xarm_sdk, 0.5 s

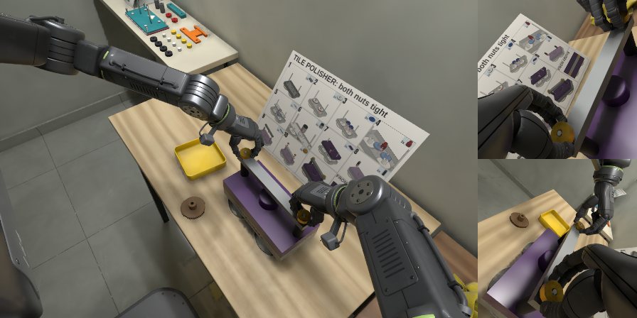R 498 -97 169, 0 0 -100, 3 100 0, 23, tips 13 21 104, 20 57 105, 5 57 105, -9 36 47, -18 35 43. L 505 114 168, 0 0 -100, -86 50 0, 22, tips 13 -21 104, 20 -55 105, 6 -56 105, -9 -36 47, -18 -35 43. Base. Camera 213 -239 724, 38 49 -79, 80 -60 0
right.set_servo_cartesian([497.6, -97.4, 169.2, 180.0, 0.0, 178.3])
right.set_gripper_position(244)
right.move_thumb(12.9, 21.5, 104.3)
right.move_index(19.8, 57.1, 105.0)
right.move_middle(5.2, 57.3, 105.1)
right.move_ring(-8.9, 36.4, 47.2)
right.move_little(-18.3, 34.7, 42.6)
left.set_servo_cartesian([505.4, 114.3, 167.8, -179.9, 0.0, -120.2])
left.set_gripper_position(230)
left.move_thumb(12.6, -21.4, 104.5)
left.move_index(20.3, -55.3, 105.3)
left.move_middle(6.1, -56.4, 105.0)
left.move_ring(-8.9, -36.2, 46.8)
left.move_little(-18.3, -34.8, 42.6)
base.move(0.0, 0.0, 0.0)

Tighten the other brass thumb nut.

right.set_servo_cartesian([498.1, -97.2, 170.4, 179.9, 0.0, 178.8])
right.set_gripper_position(293)
right.move_thumb(12.8, 19.4, 104.3)
right.move_index(20.1, 59.9, 105.0)
right.move_middle(5.1, 60.1, 105.1)
right.move_ring(-9.1, 36.7, 47.1)
right.move_little(-17.8, 34.7, 43.3)
left.set_servo_cartesian([505.4, 114.3, 169.9, -180.0, 0.0, -118.3])
left.set_gripper_position(276)
left.move_thumb(12.6, -18.9, 104.8)
left.move_index(20.3, -57.5, 105.8)
left.move_middle(6.0, -59.5, 105.6)
left.move_ring(-8.6, -36.0, 46.9)
left.move_little(-17.9, -34.6, 43.1)
base.move(-0.1, 0.0, 0.0)
